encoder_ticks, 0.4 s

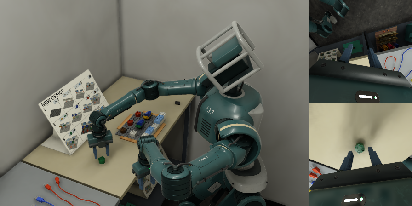R joints 82 11 -94 52 -93 81 -68, 588 -89 49, -1 -1 -100, -94 -33 1, 46. L joints 102 46 -111 124 -90 75 22, 366 161 107, 0 0 -100, 81 58 0, 46. Torso joints 378. Base. Camera 350 1147 1103, -1 -85 -52, -100 1 1
2977,2172,982,2639,984,2974,1276,46,3205,2569,786,3453,1021,2903,2297,46,378,0,0,2048

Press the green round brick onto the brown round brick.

2967,2170,979,2632,980,2961,1269,46,3205,2569,786,3453,1021,2902,2296,46,377,0,0,2048
